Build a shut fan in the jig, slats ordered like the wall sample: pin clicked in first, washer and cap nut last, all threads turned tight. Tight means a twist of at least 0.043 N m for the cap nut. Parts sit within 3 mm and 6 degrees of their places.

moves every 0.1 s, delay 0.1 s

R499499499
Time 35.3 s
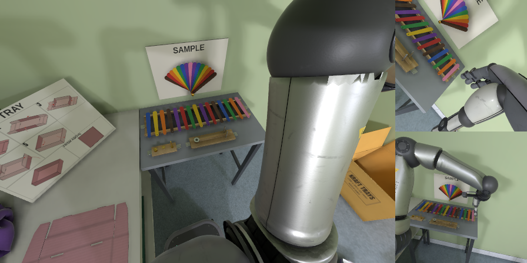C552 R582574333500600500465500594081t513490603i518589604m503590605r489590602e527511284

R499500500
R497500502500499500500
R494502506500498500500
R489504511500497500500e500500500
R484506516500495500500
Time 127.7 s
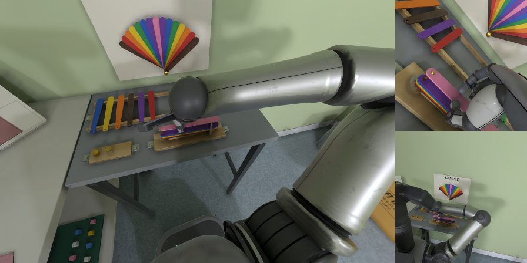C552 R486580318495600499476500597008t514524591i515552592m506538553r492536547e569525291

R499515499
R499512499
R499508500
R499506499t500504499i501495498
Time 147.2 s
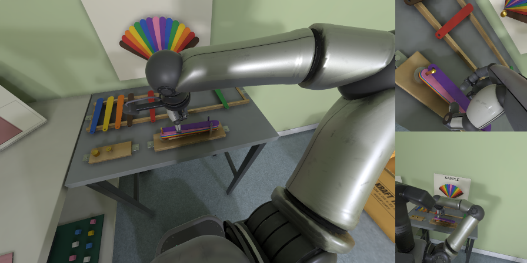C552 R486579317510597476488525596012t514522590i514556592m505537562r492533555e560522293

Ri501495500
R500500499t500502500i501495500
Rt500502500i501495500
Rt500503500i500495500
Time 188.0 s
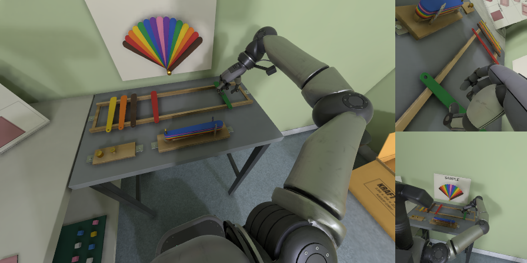C552 R529585364500600500403500476015t514520591i514559592m506536562r492534556e575552304

R499499499500500500500
R499500499
R498506498
R497513498500499500500
R498516498
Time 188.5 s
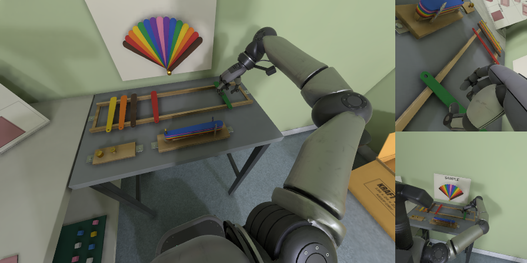C552 R528587364500600500403500475015t514520591i514559592m506536562r492534556e575552304

R499515499
R499510499
R499506499t501504500i501495500
R499503499t501505500
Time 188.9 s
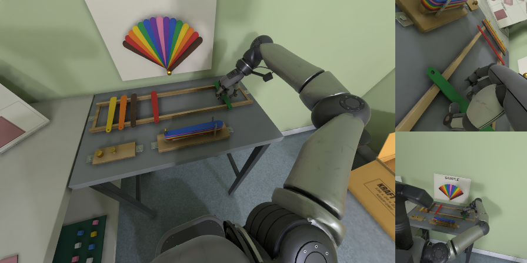C552 R528591364500600500403500475015t514520591i514559592m506536562r492534556e576554304

R500502499i501494500
Ri500494500
Ri500494500
Rt500498499i500498498
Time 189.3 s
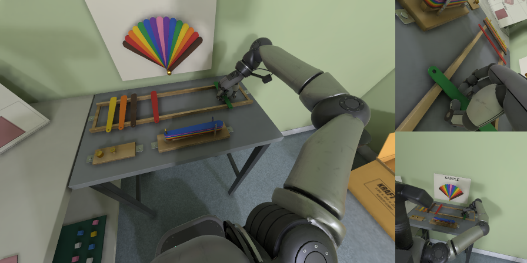C552 R528592364500600500403500475007t514525591i515553592m506536562r492534556e576554304

Rt500502498i501497497m500500498r500500498
Rm500500497
R498497499500501500500t500505499i500497499r500500497
R496488496500503500500t500503499m500500497
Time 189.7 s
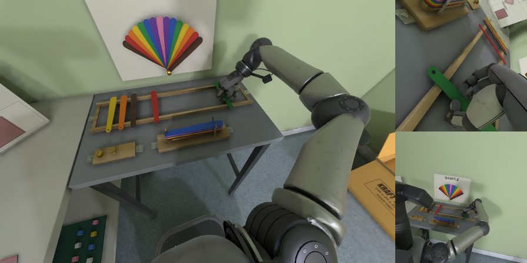C552 R528593364500600500403500475007t514524590i515551591m506536560r492534554e576554304

R492477491500508500500i501495499r500500498e508497493
R483468480500518500500t501505498i501495498m500500497r500500498
R475465470500529500500
R468468462500536500500i501495498m500500497r500500498
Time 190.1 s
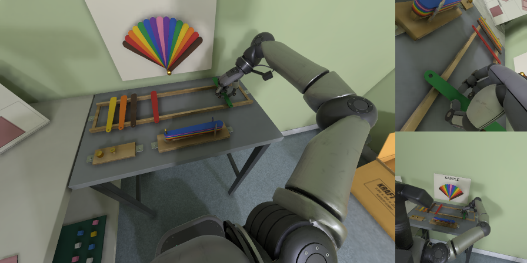C552 R525585360500600500401500488007t514524591i515551592m506537557r492534551e581552299

R465474458500540500500
R463480457500541501500m500500498r500500498
R463484456500542501500
R462488456500542501500e505490489
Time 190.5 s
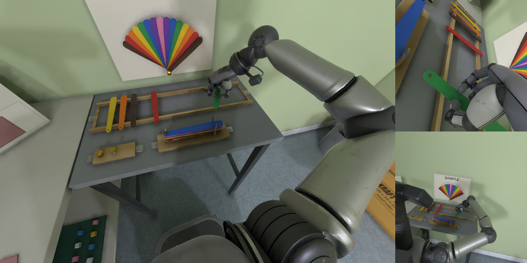C552 R515577348501600500404501528007t514524591i516551592m506537554r492534549e587551293

R462490456500543501500m500501499r500501499
R462492456500543501500
R463493457500542501500
R466496460500540501500e468455501
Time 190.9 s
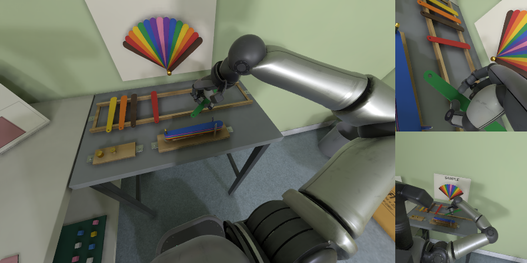C552 R502574333501600500429500571007t514524591i516551592m506537553r492535548e587545290

R469498464500536501500r500501499e463459505
R476501472500528501500e466469505
R483502480499520501500e474478503
R490502489499511501500
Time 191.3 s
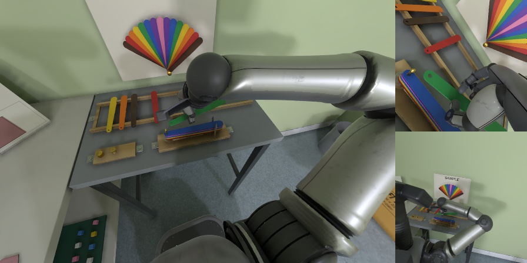C552 R491573320501600501468499595007t514524591i516551592m506538553r492536547e573529291

hold
hold
hold
hold
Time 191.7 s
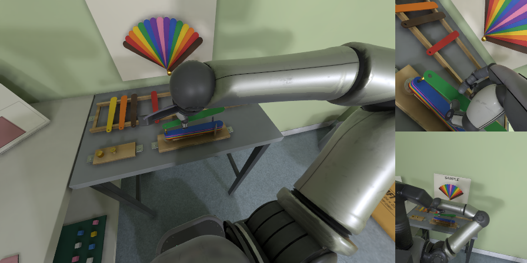C552 R489573318500600500475500597007t514524591i516551592m506538553r492536547e572527291

R499500501496503501500
R498500502491506502500
R498500502489508503500
R498501501490507503500
hold
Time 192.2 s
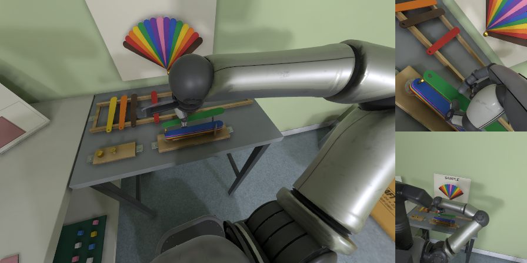C552 R489573318497600492480507598007t514524591i516551592m506538553r492536547e571527292

hold
R499500500
hold
hold
R500505498500501500500
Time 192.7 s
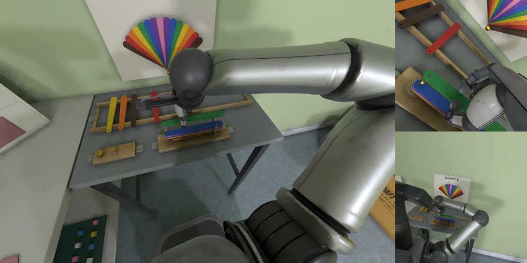C552 R489574318495599487483512598007t514524591i516551592m506538553r492536547e571528292

R500511497
R500513497
R499511498
R499509499
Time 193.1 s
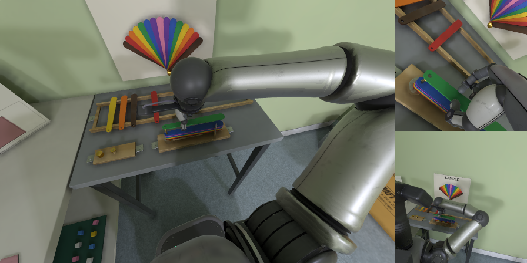C552 R489577317495599487484512598007t514524591i516551592m506538553r492536547e571528292

R499507499
R499505499
hold
hold
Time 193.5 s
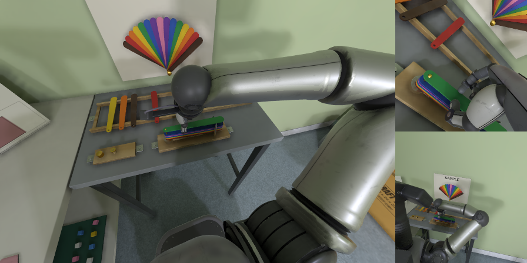C552 R489580317495599487484512598007t514524591i516551592m506538553r492536547e571529293

hold
R499505500t501506497i500496499
R499511500
R499512500
R499509500t501504498i500496499
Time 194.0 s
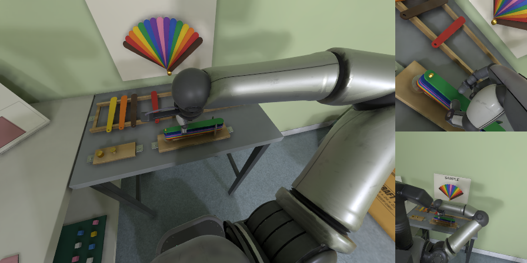C552 R489582317495599487484512598007t514525591i515551592m506538553r492536547e570529294

Rt500501500i500499500e500504503
Rt500499500i500502500
R500500500t499495501i499508500m500500501r500499501
Rt499493501i499509500m500499502r500499502
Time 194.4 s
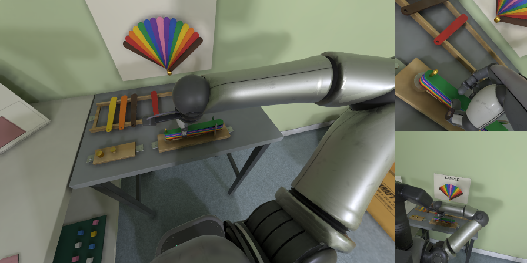C552 R489584317495599487484512598006t515525590i515550592m506538553r492536547e570530294

Rt500496500i499509500m500500505r500499504
Ri500503500m500499506r500499505
Rm500500505r500499505
R498497500500499500500t500501500i500499500m499500504r500499504
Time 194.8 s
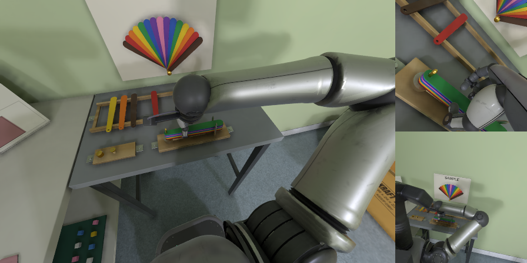C552 R489583317495599487484512598016t514520591i514559592m506537558r492534551e571530294

R491490501501495500500
R482483504501488500500m500500502
R466481509502477501500r500500501
R452485513503467501500
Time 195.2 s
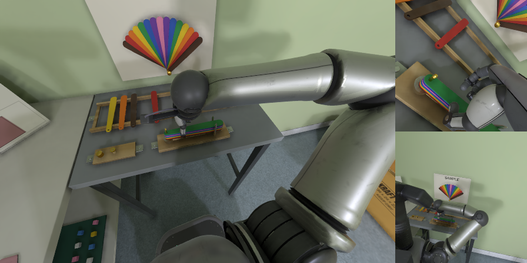C552 R485580318496599488476511596014t514521591i514559592m505537562r492533555e568529295

R443491516503460502500e468505524
R439496517504457502500e464510528
R439500517504457502500e461516529
R439503517504456503500
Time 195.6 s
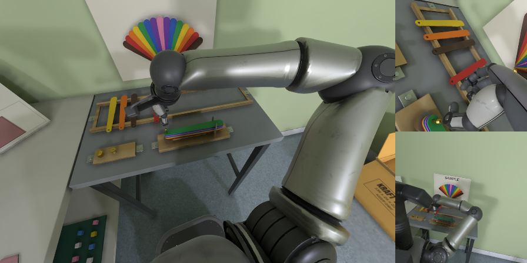C552 R467577324500600490435507576014t514521591i514559592m505537562r492533555e556531303

R438506517503456503500
R438507517503456503500
R438509517504457502500
R439511517504458502500e435538517
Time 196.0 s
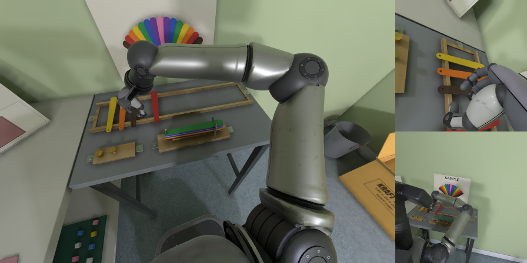C552 R449578329502600494408504539014t514521591i514559592m505537562r492533555e543537310

R443513515504460502500
R450514513503464503500
R462513510502472503500
R475512506502481502500
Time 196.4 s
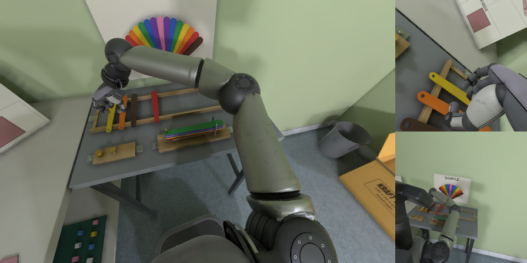C552 R427583335501600498401501488014t514521591i514559592m505537562r492533555e515552313

R487508503502490501500
hold
hold
hold
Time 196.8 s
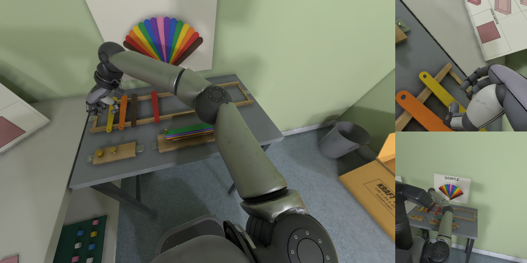C552 R422586336500600500403500475014t514521591i514559592m505537562r492533555e509554312

R500499500500500500500
hold
R500503499
R500510498
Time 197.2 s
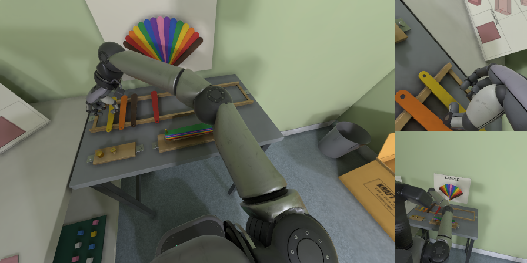C552 R422586336500600500403500475014t514521591i514559592m505537562r492533555e509554312

R500515498
R500515498
R499512498
R499507498
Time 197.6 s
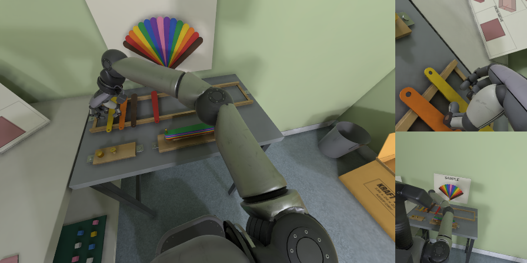C552 R422591336500600500403500475014t514521591i514559592m505537562r492533555e510556313

R500505499t500505500i500495500
hold
Ri501495500
R500500499i501495500
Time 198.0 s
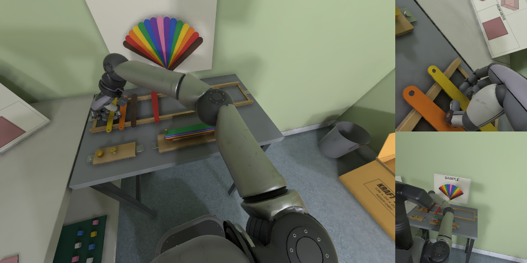C552 R422593336500600500403500475008t514525591i514554592m505537562r492533555e510557313

Ri501495500
Rt500499499i500498499
Rt500501498i500497498m500500498r500500498
Rm500500497
Rt501505498i501496498r500500497
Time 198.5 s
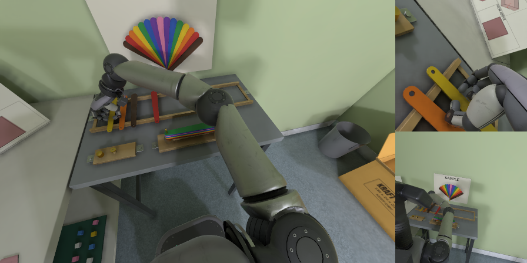C552 R422593336500600500403500475007t514524590i515552592m506537561r492533554e510557313

Ri501495498m500500497
Rr500500498
R501500499i501494498m500500497r500500498
hold
Rm500500497r500500498
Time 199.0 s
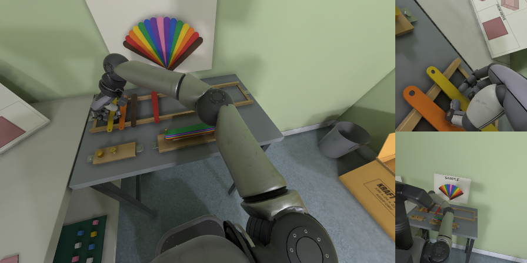C552 R422593336500600500403500475007t515525590i515552592m506537557r492533551e510557313

R500500499
Rm500500498r500500498
R501498499
R505488498500503500500
R512477496500508500500m500501499r500501499e519487503
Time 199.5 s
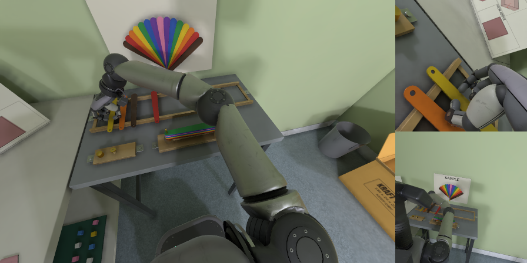C552 R422592336500600500403500475007t515525590i515552592m506537554r492533549e511557313

R527467492501518500500e542474505
R543464487501529500500e562463502
R555468483500536500500e573458495
R560474481500540501500r500501499e573458486
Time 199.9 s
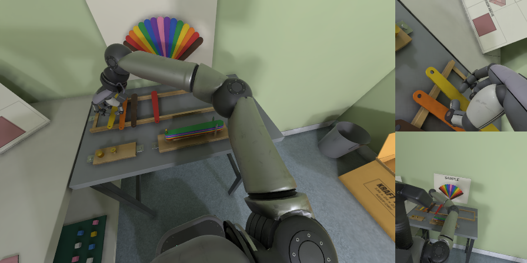C552 R430584334501600501400501493008t515525590i515552592m506538553r492534548e523549315

R561481480499541500500e567462478
R561485480499541500500e560465473
R561488480499542500500e554471470
R562490481499542500500
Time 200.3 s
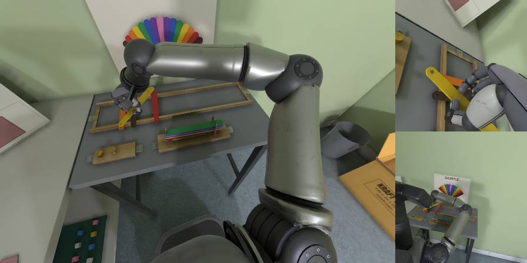C552 R451576328500600501408500540008t515525590i515552592m506538553r492535547e547535309

R562492481500542500500
R561494482500542499500
R557496482500540499500e533492473
R551498484499536499500
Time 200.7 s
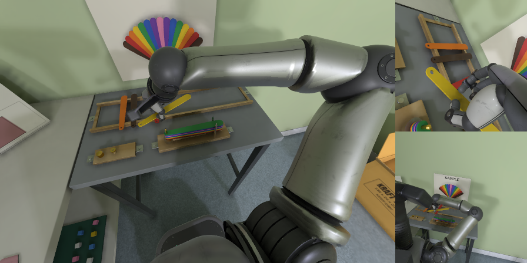C552 R475573322499600501444499583008t515525590i515552592m506538553r492535547e566527295

R540500488499528499500
R528502492500520499500
R514502495500511499500
hold
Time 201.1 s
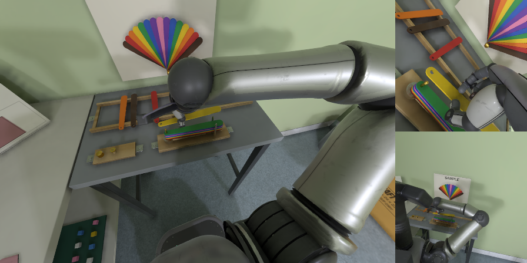C552 R488573318499600500471500596008t515525590i515552592m506538553r492535547e571527291

R501500499
hold
hold
hold
hold
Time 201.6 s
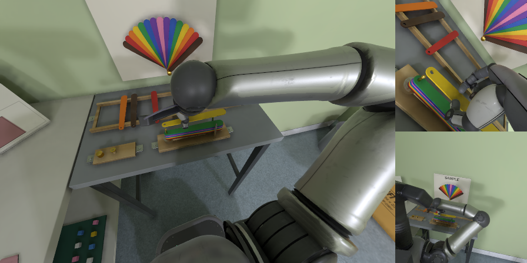C552 R490573318500600500475500597008t515525590i515552592m506538553r492535547e572527291

hold
R498500500
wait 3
R499506499499501502500
R499512499499502503500
R499514499499502503500
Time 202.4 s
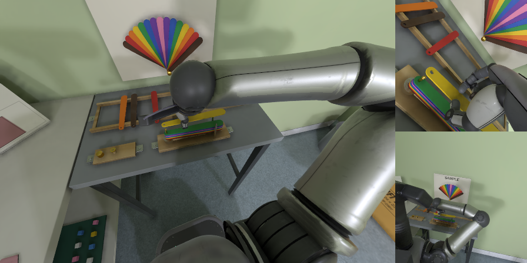C552 R489574318499600500476500597008t515525590i515552592m506538553r492535547e572528291

R499512499
R499509499
R499508499
hold
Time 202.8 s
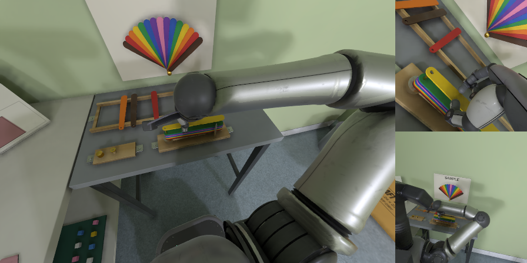C552 R489578317497600499477500597008t515525590i515552592m506538553r492535547e572529292

R499503500
hold
hold
hold
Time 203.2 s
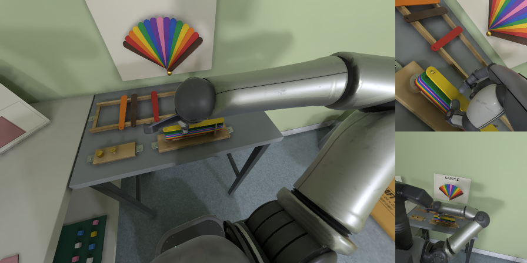C552 R489580318497600499477500597008t515525590i515552592m506538553r492535547e572529292

R499504499
R499508499
R499510499
R499508499t500503499i500495497r500501500
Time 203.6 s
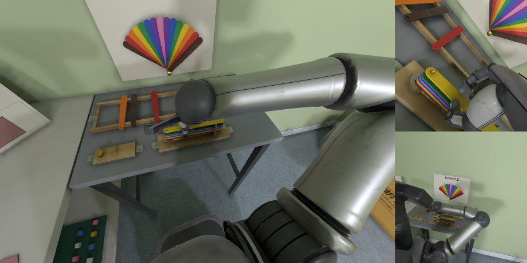C552 R489581317496600499477500597008t515525590i515552592m506538553r492535547e572529292

Rt500501500i500498499r500501500
R499501500t500499500i500501500r500499500
Rt500498500i500502500r500499500
Rt500496500i500504500
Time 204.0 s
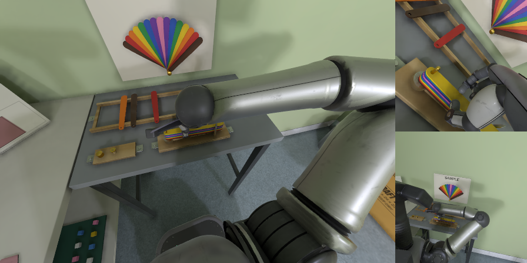C552 R489583317497600499477500597008t515524591i515552592m506538553r492536547e572529293

Ri500506500m500499504r500499503
R499499499i499505500m500500505r500499504
Rm500500505r500498505
Rm500500505r500499505
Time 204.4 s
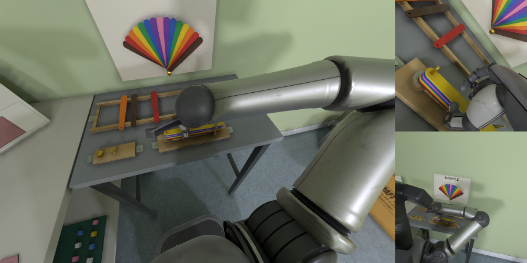C552 R489583318497600499477500597014t515520591i515558592m506537556r492534549e572529293

Rm500499504r500500504
R496496501500497500500
R489489503501492500500m500500502
R477485507501483500500r500500501
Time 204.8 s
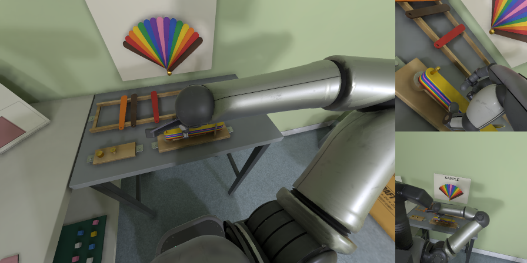C552 R489583317497600499476500597015t515520591i514559592m506536561r492534554e572529293

R464485512501472500500e486503514
R454488515501464499500e480506520
R450493517501460499500e475509524
R448497518501459500500e470511526
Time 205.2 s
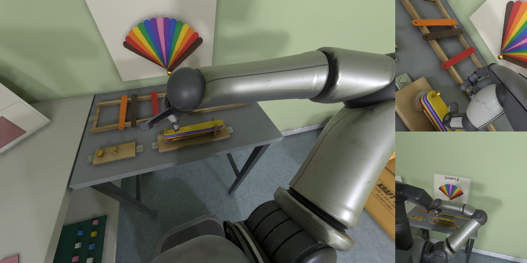C552 R479578321497600499450500587015t515520591i514559592m506537563r492534555e567530296

R447499518501458500500e466515528
R447502518501458500500e462519529
R447504517501458500500e457524529
R448506517501458500500e451528528
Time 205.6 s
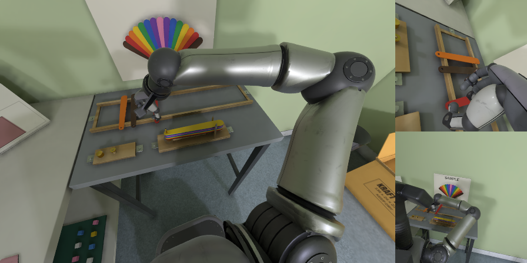C552 R461577327499600499415500553015t515520591i514559592m506537563r492534555e556534305

R448508517501458500500e445532525
R450510516501460500500e441533520
R454513515501463500500
R462515512501470501500
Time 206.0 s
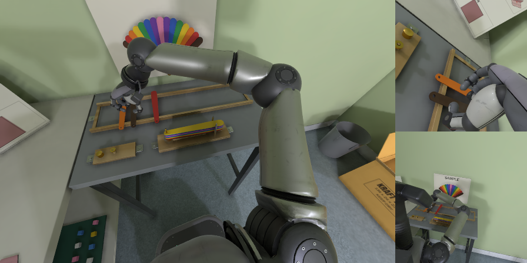C552 R443580333501600499400501506015t515520591i514559592m506537563r492534555e537544314

R474516508501479501500
R485513504501488501500
hold
R498502500501498500500
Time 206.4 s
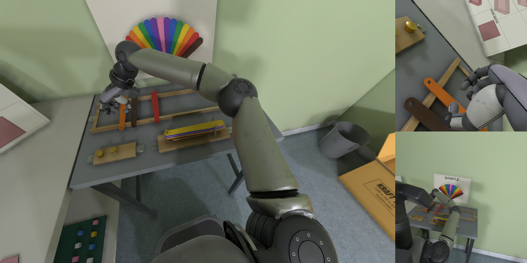C552 R433586336500600499403500476015t515520591i514559592m506537563r492534555e521552315

hold
hold
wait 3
R501499499
hold
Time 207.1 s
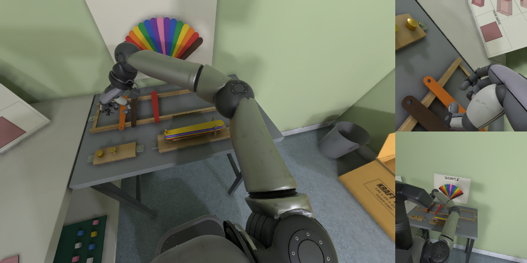C552 R432586336500600500403500475015t515520591i514559592m506537563r492534555e521552316

hold
hold
R498502503
R497505506
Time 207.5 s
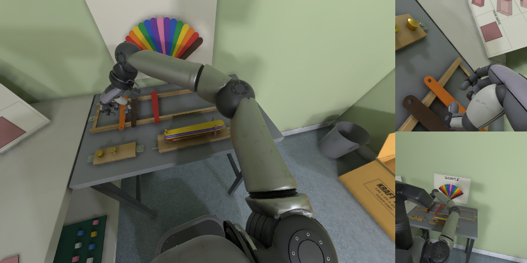C552 R433586336500600500403500475015t515520591i514559592m506537563r492534555e522552316

R497509505
R498511502
R499511500
R500511499
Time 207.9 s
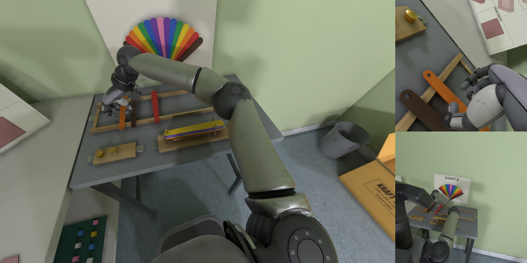C552 R432590338500600500403500475015t515520591i514559592m506537563r492534555e520554316

R500509500
R500506499t500504500i501495500
R499504499t500505500
Ri501494500
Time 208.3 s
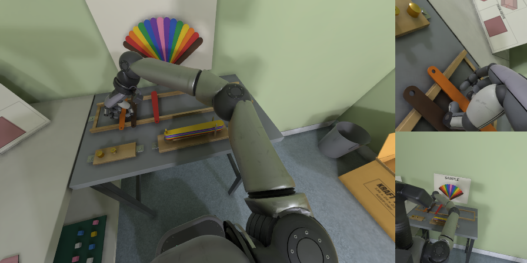C552 R432592338500600500403500475010t515523591i515555592m506537563r492534555e521555316

Ri501494500
R500500499t500502500i500494500
Rt500498499i500499499
Rt500501498i500497497m500500499r500500499
Rt500503498i501497497m500500497r500500497
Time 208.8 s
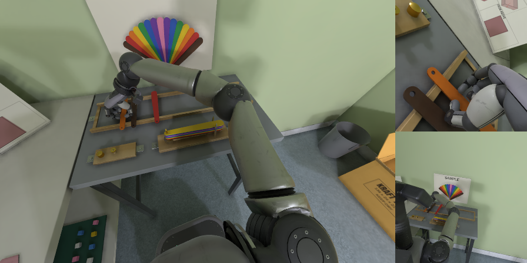C552 R432593338500600500403500475008t514524591i515551593m506537563r492534555e520555316

R501498499t500504499i500496499
R504488498500503500500t500504499i501495499m500500497
R510477496500508500500t500504498i501494498m500500497r500500498
R523467491500518500500t500505498i501494497r500500498e535476498
